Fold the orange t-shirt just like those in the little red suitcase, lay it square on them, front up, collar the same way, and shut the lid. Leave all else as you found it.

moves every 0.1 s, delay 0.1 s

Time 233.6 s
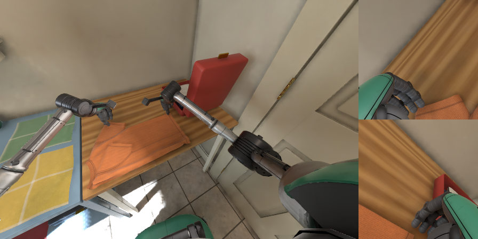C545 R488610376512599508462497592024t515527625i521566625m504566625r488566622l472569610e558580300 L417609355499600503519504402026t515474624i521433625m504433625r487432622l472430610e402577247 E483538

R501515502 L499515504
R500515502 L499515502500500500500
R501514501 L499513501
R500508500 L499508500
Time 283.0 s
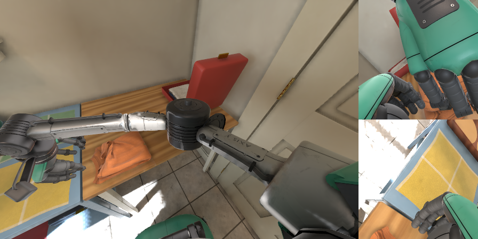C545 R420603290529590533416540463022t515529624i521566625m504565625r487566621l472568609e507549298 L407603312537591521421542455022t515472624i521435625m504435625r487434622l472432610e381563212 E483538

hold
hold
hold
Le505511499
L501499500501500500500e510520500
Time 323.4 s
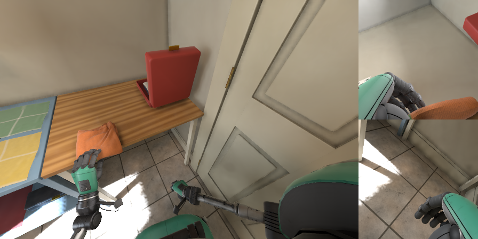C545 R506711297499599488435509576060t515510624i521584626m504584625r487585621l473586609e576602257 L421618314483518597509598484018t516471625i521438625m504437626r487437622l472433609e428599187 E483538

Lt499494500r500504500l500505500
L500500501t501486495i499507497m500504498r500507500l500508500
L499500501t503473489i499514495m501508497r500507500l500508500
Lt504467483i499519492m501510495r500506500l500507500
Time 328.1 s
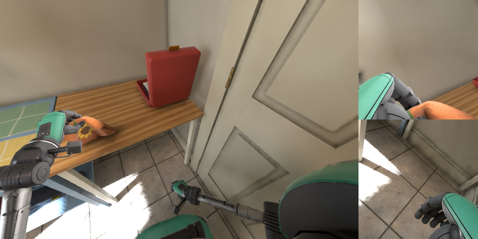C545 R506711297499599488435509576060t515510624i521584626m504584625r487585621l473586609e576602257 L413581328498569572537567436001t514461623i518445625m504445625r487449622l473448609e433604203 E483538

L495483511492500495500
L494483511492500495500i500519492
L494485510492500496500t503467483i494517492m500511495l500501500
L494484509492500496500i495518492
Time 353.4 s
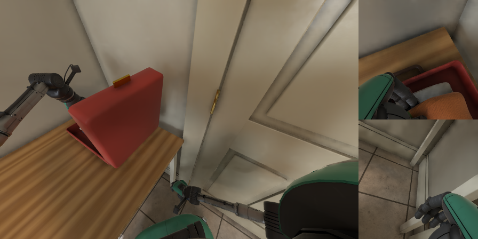C545 R506711297499599488435509576060t515510624i521584626m504584625r487585621l473586609e576602257 L403603361559581506575449458000t515460623i517444625m504446625r488451622l473450609e403560262 E483538

L496504502499500499500
L496504502
L496504502500499500500
L496504502
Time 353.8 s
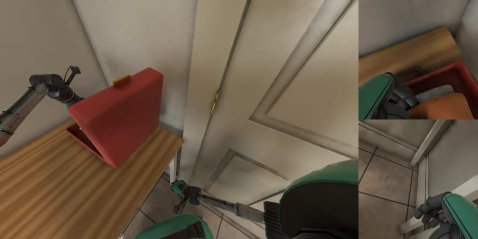C545 R506711297499599488435509576060t515510624i521584626m504584625r487585621l473586609e576602257 L402605362560580506574447459000t515460623i517444625m504446625r488451622l473450609e404559264 E483538

L496504502500499500500
L497503502
L498502501
Lt504469484i503520492
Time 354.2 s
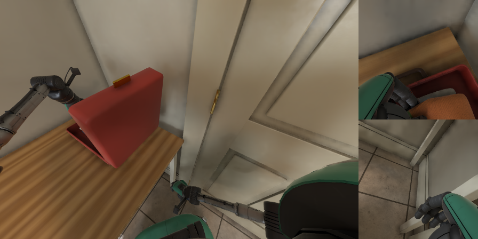C545 R506711297499599488435509576060t515510624i521584626m504584625r487585621l473586609e576602257 L400607363560580506575447459000t515460623i517444625m504446625r488451622l473450609e405559265 E483538

Lt503477490i503516495m501507497
Lt502485495i503511497m501505498
Lr500501500
Li501511496
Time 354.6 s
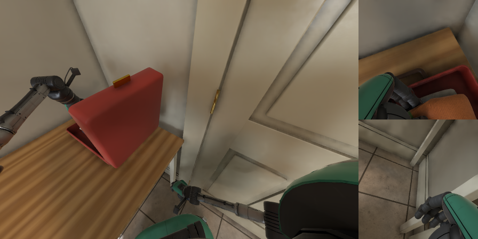C545 R506711297499599488435509576060t515510624i521584626m504584625r487585621l473586609e576602257 L400607363560580507575448459000t516461624i520445626m504446626r488451622l473450609e405559265 E483538

Lt501483494
Lt500484494
L501499500t500489496i499507497m500503498r500497500l499497500
L502497499t499498499i499501499m500499499r500493500l500496499
L503497499t498505500i500495499m500494499r500491500l500489500
L503497499t498504500i500498499m500497499r500493500l500492500
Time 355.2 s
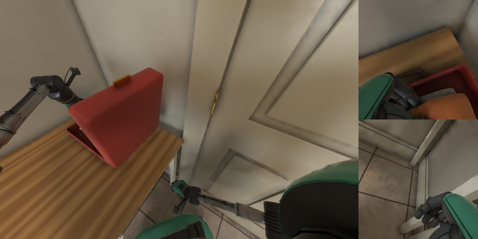C545 R506711297499599488435509576060t515510624i521584626m504584625r487585621l473586609e576602257 L401606363560580507575448459002t516461624i521444626m504445625r488447622l472447609e405559265 E483538

L503497498t498509500i500492499m500492500r500492499l500490500
L503496498t499504500i500497500m500497500r500495500l500495500
L503496498t500508500i500492500m500493500r500491500l500492500
L503497499t501503500i500497500m500497500r500495500l500496500
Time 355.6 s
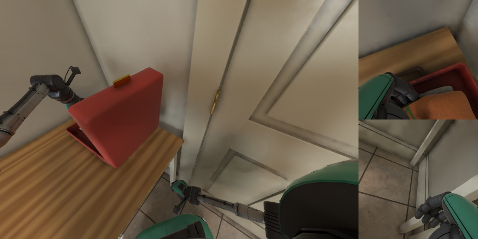C545 R506711297499599488435509576060t515510624i521584626m504584625r487585621l473586609e576602257 L402605362560580507575448459015t514468624i521438625m504438625r488439622l472437609e404559264 E483538

L503497498t501507500i500493500m500493500r500492500l500492500
L503497498t500503500i500497500m500497500r500497500l500497500
L502497498t500507500i500494500m500493500r500493500l500493500
L502498499
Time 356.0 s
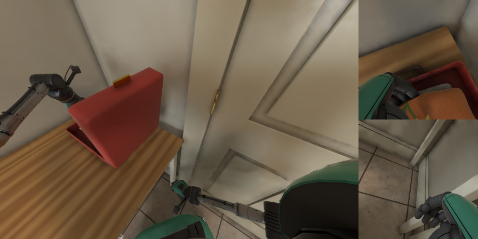C545 R506711297499599488435509576060t515510624i521584626m504584625r487585621l473586609e576602257 L403604361560580507575448459027t515474624i521432625m504432625r488431622l472430609e404560263 E483538

hold
L500499500r500499500
L498497501
L497495502
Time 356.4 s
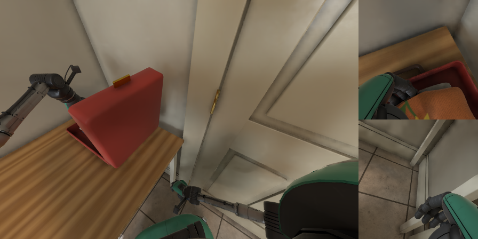C545 R506711297499599488435509576060t515510624i521584626m504584625r487585621l473586609e576602257 L403603361560580507575448459036t515479624i521428625m504427625r488427622l472425609e403560263 E483538

L495494502
L494493503
L493492503
L492492503
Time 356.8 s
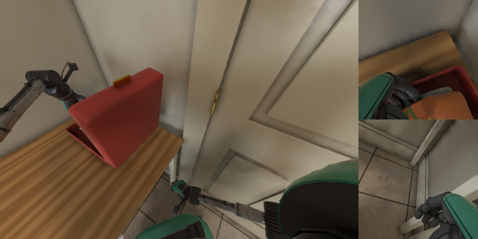C545 R506711297499599488435509576060t515510624i521584626m504584625r487585621l473586609e576602257 L401601362560580507575448459036t515479624i521428625m504427625r488427622l472425609e404558264 E483538

L492492502
L492491502
L493491502
L494489501
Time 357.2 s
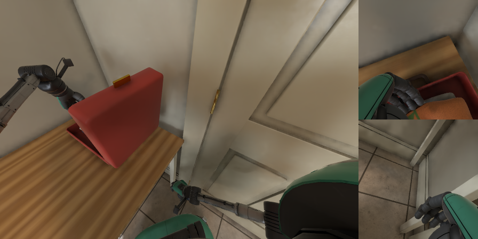C545 R506711297499599488435509576060t515510624i521584626m504584625r487585621l473586609e576602257 L398598363560580507575447459036t515479624i521428625m504427625r488427622l472425609e404555266 E483538

L495487500
L495486498
L497484497
L498483495
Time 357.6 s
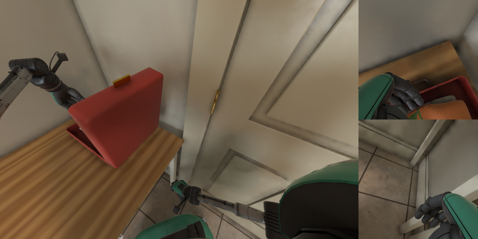C545 R506711297499599488435509576060t515510624i521584626m504584625r487585621l473586609e576602257 L396592363560580507575448459036t515479624i521428625m504427625r488427622l472425609e404552267 E483538

L500483494e492494495
L500486495e493494496
L500492497
hold
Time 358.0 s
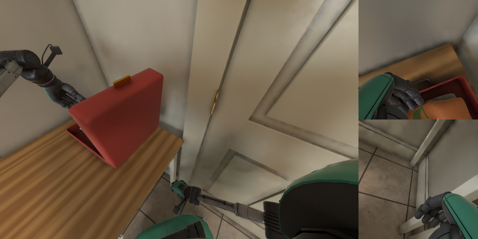C545 R506711298499599488435509576060t515510624i521584626m504584625r487585621l473586609e576602257 L395586361560580507575448459036t515479624i521428625m504427625r488427622l472425609e401551265 E483538

L500499500
hold
hold
L500498498500503501500t500502500i500498500m500499500r500498500l500498500
L501496496500506502500t500507500i500492500m500493500r500493500l500493500
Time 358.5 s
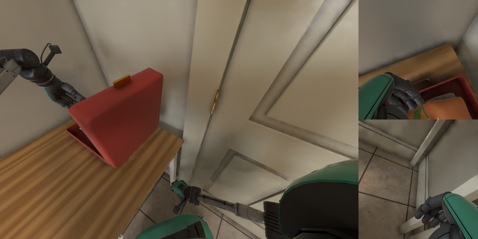C545 R506711297499599488435509576060t515510624i521584626m504584625r487585621l473586609e576602257 L395586361560580506575448459036t515479624i521428625m504427625r488427622l472425609e401550265 E483538

L500494494501508503500t500512500i500488500m500489500r500488500l501490500
L500494494501508503500m500490500
L500494494501509503500
L501494493501510503500l500497500
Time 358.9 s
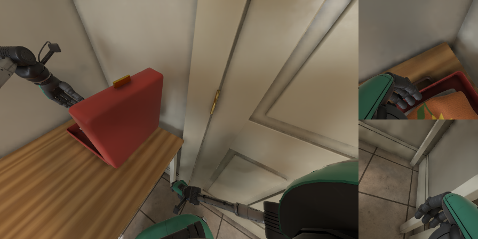C545 R506711297499599488435509576060t515510624i521584626m504584625r487585621l473586609e576602257 L395584359557582501572451450058t515490624i521417625m504417625r488416622l473415609e400550263 E483538

L501494492501510504500
L501493492501510504500
L500493491501511504500
L500493491501512504500
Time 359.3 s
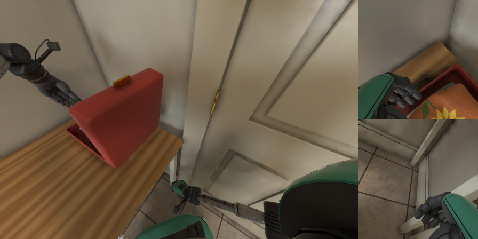C545 R506711297499599488435509576060t515510624i521584626m504584625r487585621l473586609e576602257 L395581355551586494567456440060t515491624i521416625m504416625r488415622l473413609e397551261 E483538

L500494490501512504500
L500494489501512505500
L500494489501513505500
L500494489502513505500t500502500i500497500m500498500r500498500l500498500
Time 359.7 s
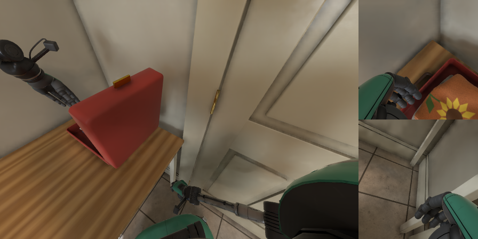C545 R506711297499599488435509576060t515510624i521584626m504584625r487585621l473586609e576602257 L395579351544589487558461428060t515491624i521416625m504416625r488415622l473413609e395551258 E483538

L500494488502513504500t500507500i500492500m500492500r500493500l500496499
L500495487502513504500m500493500r500493500
L500495486503513505500l500496499
L499496486504513505500l500498500
